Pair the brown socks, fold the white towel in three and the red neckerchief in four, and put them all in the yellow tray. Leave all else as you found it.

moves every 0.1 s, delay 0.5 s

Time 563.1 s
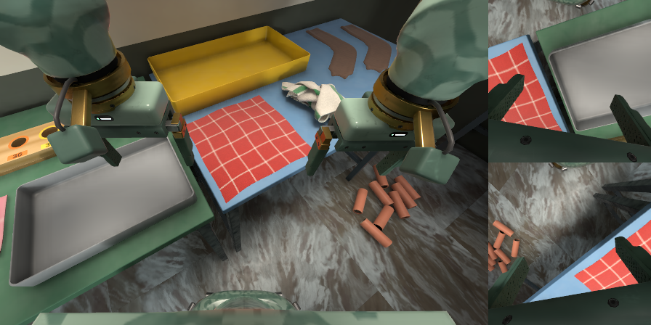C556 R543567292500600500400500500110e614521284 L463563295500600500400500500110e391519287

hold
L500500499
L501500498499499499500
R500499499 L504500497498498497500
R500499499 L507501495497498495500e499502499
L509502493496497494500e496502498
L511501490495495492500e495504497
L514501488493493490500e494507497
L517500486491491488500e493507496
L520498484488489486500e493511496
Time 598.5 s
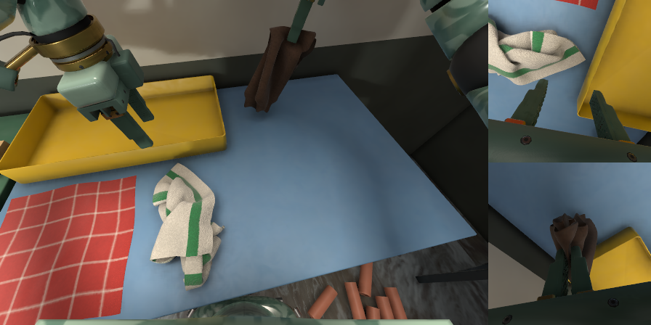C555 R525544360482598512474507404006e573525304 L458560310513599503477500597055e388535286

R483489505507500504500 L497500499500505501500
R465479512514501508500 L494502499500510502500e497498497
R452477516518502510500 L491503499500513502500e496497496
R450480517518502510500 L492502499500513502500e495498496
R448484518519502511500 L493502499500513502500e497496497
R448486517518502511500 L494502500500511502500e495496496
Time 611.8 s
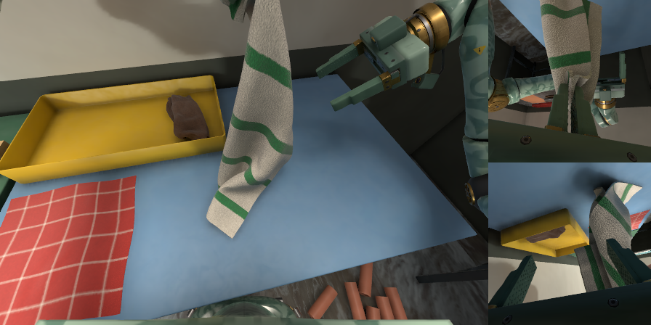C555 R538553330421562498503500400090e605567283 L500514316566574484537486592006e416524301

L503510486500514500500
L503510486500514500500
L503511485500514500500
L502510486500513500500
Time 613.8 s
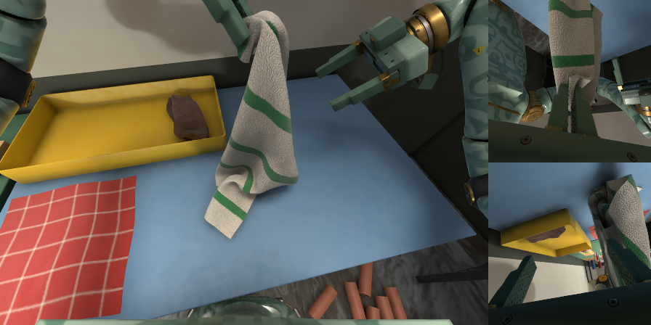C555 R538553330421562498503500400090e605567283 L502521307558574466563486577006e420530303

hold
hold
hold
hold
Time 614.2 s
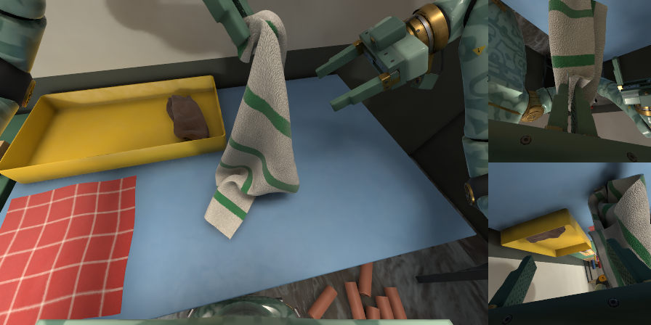C555 R538553330421562498503500400090e605567283 L502521307558574466563486577006e420530303

hold
hold
hold
hold
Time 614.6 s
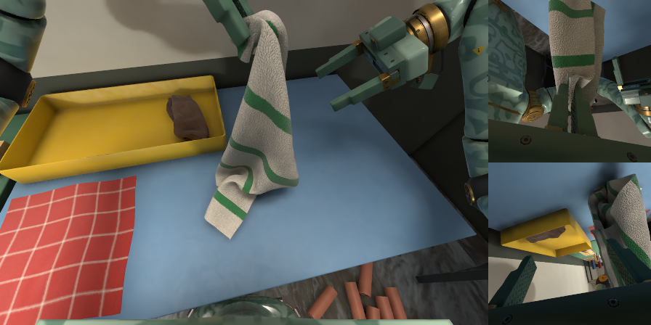C555 R538553330421562498503500400090e605567283 L502521307558574466563486577006e420530303

hold
hold
hold
hold
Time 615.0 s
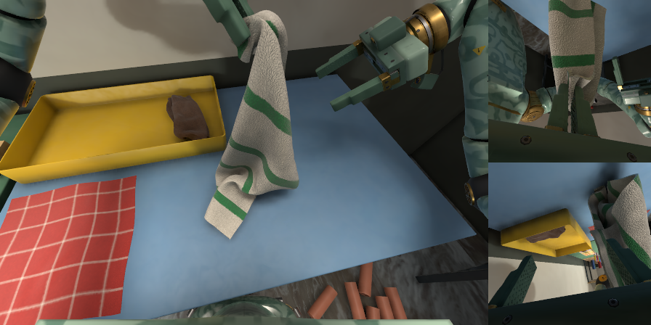C555 R538553330421562498503500400090e605567283 L502521307558574466563486577006e420530303

hold
hold
hold
hold
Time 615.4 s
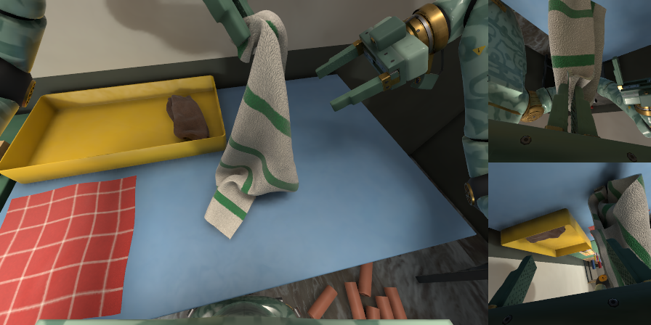C555 R538553330421562498503500400090e605567283 L502521307558574466563486577006e420530303

hold
hold
R490500498500493500493
R481501497500485499485
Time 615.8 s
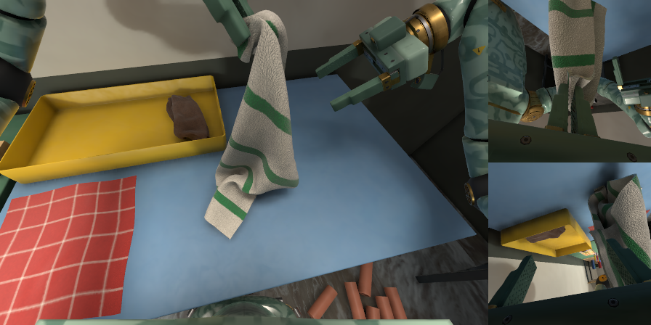C555 R538553330421562498503500400090e605567283 L502521307558574466563486577006e420530303

R476501496500482499500
R477501495501482499493
R477501495501482499500e477491518
R477500496500482499492e475490518
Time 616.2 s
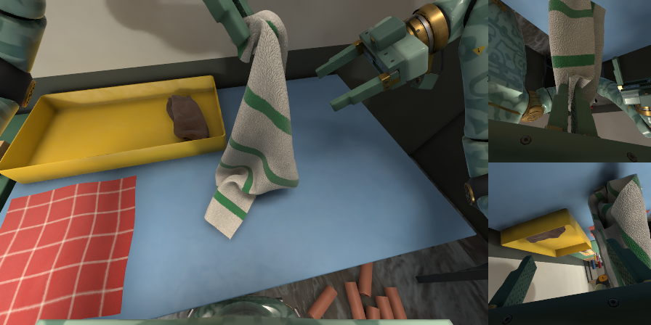C555 R538553330421562498503500400090e605567283 L502521307558574466563486577006e420530303

R477500496500483499500
R479501496501484499500
R486500496501490499500
hold
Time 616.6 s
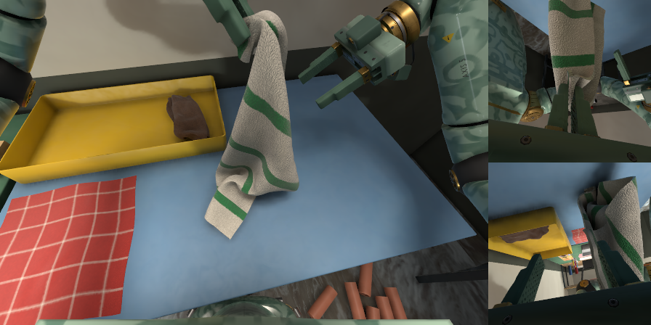C555 R530554329425563480526500403068e598564289 L502521307558574466563486577006e420530303

hold
R501500500500500500500
hold
hold
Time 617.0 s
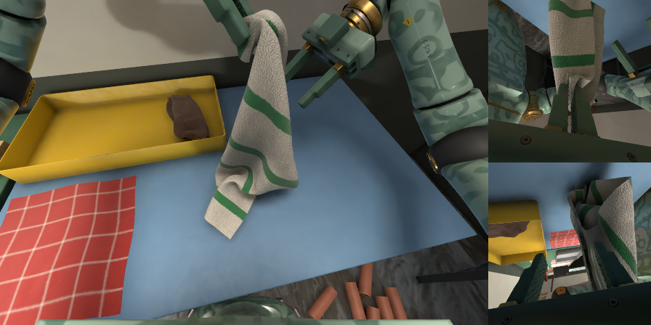C555 R520554327433564462550500413060e588559296 L502521307558574466563487577006e420530303

hold
hold
hold
hold
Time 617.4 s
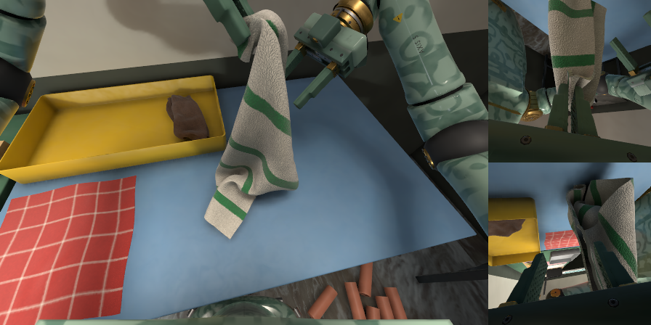C555 R519554327435564460552500415060e587558297 L502521307558574466563486577006e420530303

hold
R502498487500500500486
R502497476
R496503476
R488511484
R483516488
R483516489500500500485
R489510492e491514497
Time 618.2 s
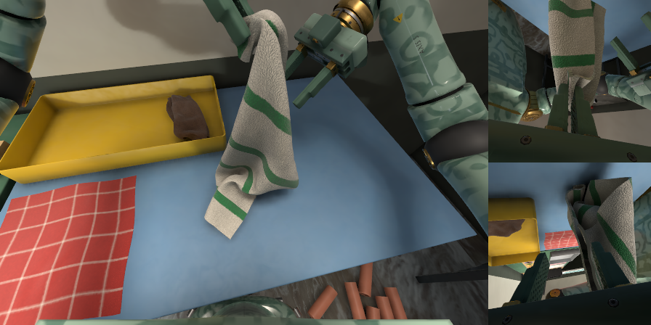C555 R519554325435564460552500415046e588558296 L502521307558574466563486577006e420530303

R496504496500500500484
R499501498
R499500499500500500485
R499500499
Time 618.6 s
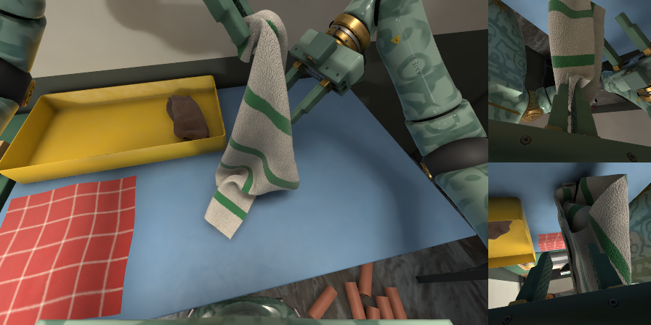C555 R515558318435564460552500415046e588564294 L502521307558574466563487577006e420530303

R499500499
hold
R500498499
hold
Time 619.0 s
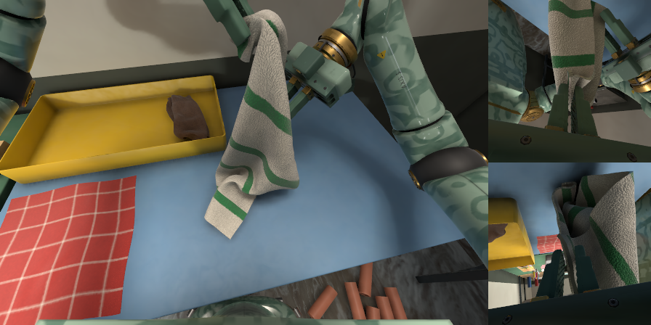C555 R513561316435565460552500415015e586568293 L502521307558574466563486577006e420530303

hold
R500499499
hold
hold
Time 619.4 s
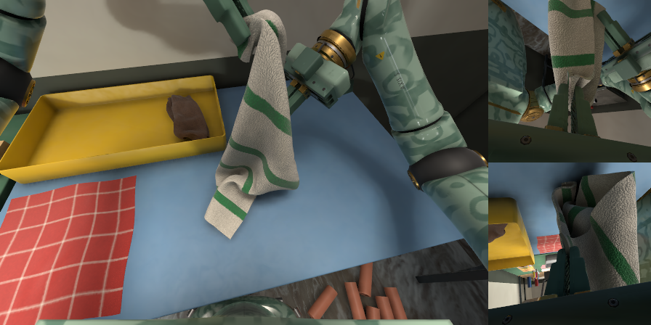C555 R512561316435564460552500415003e586568293 L502521307558574466563486577006e420530303

hold
hold
hold
R500479503505504497500 L489490503505494502500
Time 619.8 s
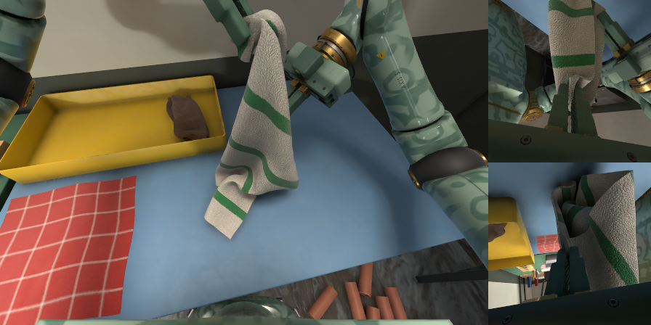C555 R512561316435564460552500415003e586568293 L502521307558574466563486577006e420530303

R500459506511509494500 L478481508509488505500
R499448507514511493500 L471476509511485506500
R499449507514511493500e500456513 L471477509511484506500
R500450508513511493500e498454511 L473478510510484506500
R500450508514511493500e498451508 L473477510510484506500
R500450508514511493500e497448505 L472477510511484506500
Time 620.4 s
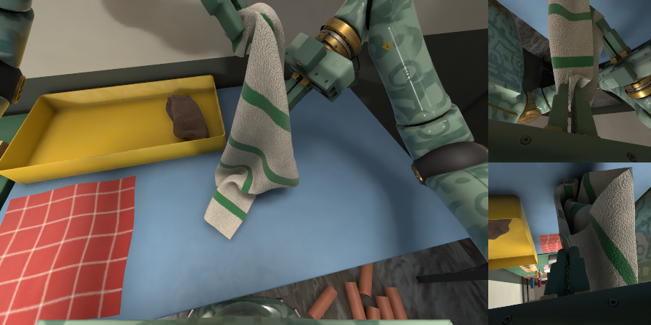C555 R512555317435568465549502413003e586565294 L499519308559576472558484580006e418529302

R500449508514511493500e495447502 L472477510511483506500
R500450508514511493500e494446498 L472477510511483506500
R500450508514511493500e491447495 L473477510511484506500
R500449508514511493500e488449492 L473477509511484506500
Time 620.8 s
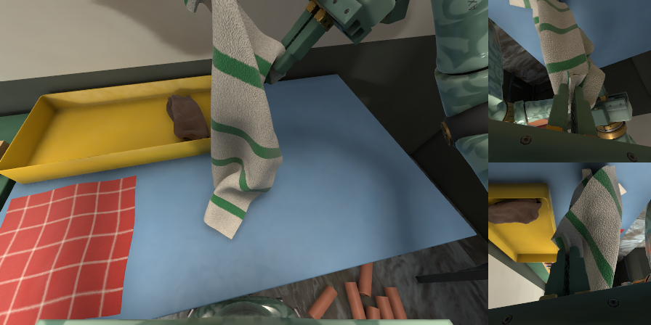C555 R512534320440579490536515408003e587546300 L487510313555583497541476588006e409517297

R500449508514511493500e489447487 L473477510510484506500
R500449508514512493500e489448482 L472476510511484506500
R500449507514512493500e486452480 L473476510511483506500
R500451508514511493500e482455478 L473478510511483506500e494481482
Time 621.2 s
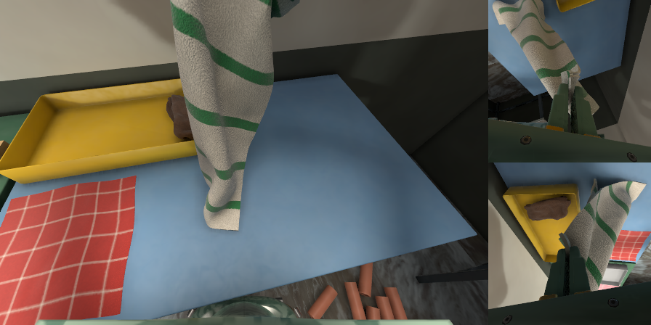C555 R512513324449585515524530408003e585524301 L475500317545586523522465591006e402506290

R500452508514510493500e481458476 L475478510510485505500e495480482
R500469503509507496500 L483486505507491503500
R501488501504503498500 L492495502503496502500
hold
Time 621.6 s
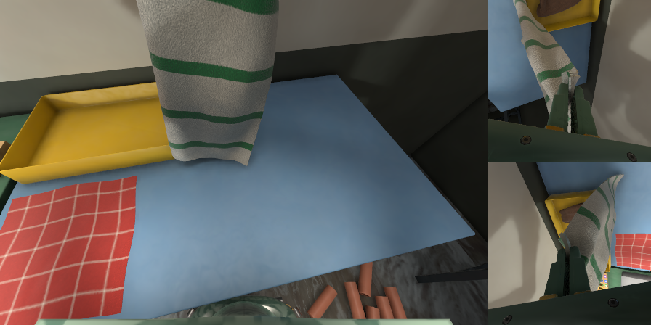C555 R512492327462585538513545412003e580501296 L464490321530585544505452588006e399497283

L499501501500499501500
hold
hold
hold
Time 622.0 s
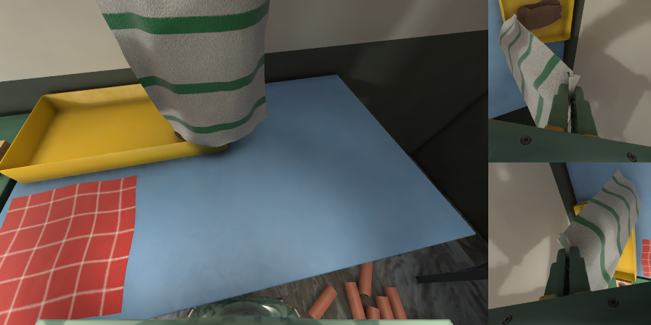C555 R511477329474580554507557418003e573486288 L456483325517580558493443582006e397491277

hold
hold
hold
hold
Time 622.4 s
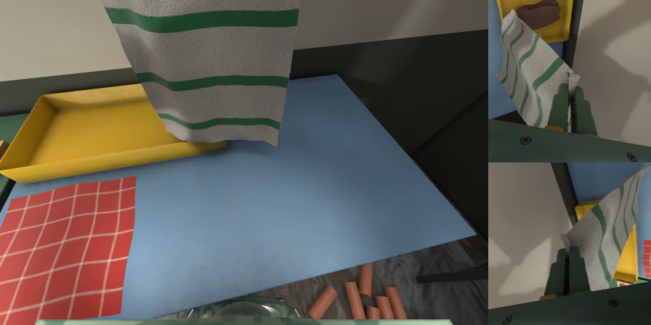C555 R511477329475580554507557418003e573485287 L456483325517580558493442581006e397491277

hold
hold
hold
hold
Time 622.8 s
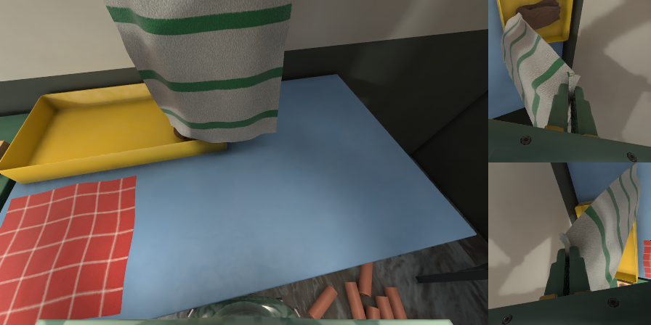C555 R511477329475580554507557418003e573485287 L456483325517580558493442581006e397491277

hold
hold
hold
hold
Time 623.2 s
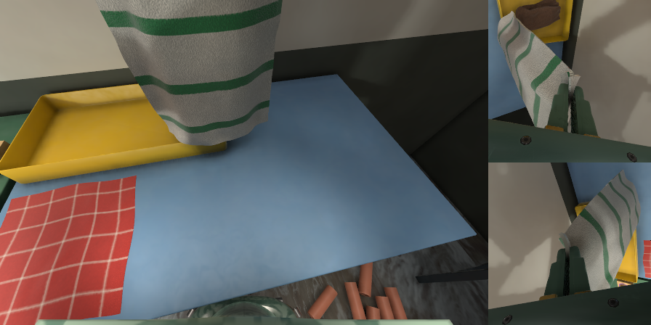C555 R511477329475580554507557418003e573485287 L456483325517580558493442581006e397491277

hold
hold
hold
hold
